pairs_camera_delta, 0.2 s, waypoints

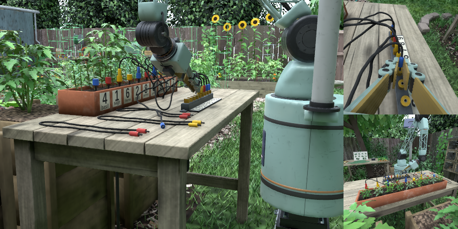R 92 -113 1437, 47 46 76, 82 11 -56, 11. Camera 228, 1 -98 -18

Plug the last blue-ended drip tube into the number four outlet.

position x=+1 y=+2 z=+1 rotation rx=+0.5 ry=+0.0 rz=+0.0 grip=-11
